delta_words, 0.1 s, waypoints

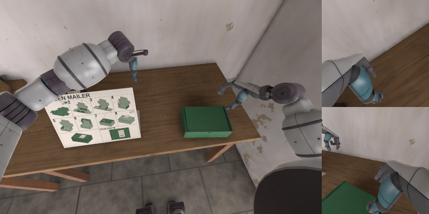R 338 565 444, -47 88 0, -16 -8 98, 80, tips 21 8 153, 29 108 155, 6 108 154. L -154 545 615, 2 99 -12, 13 -12 -98, 33, tips 22 -18 153, 22 -88 154, 8 -54 93. Base. Camera 743, 0 82 57, 100 0 0

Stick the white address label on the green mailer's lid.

R right 20 down 8 near 43 cw 6 tipleft 3 close 1t500500500i500500500m500500500 L left 53 up 8 away 24 ccw 1 close 11t500490500i500503500m500500500 B500500500
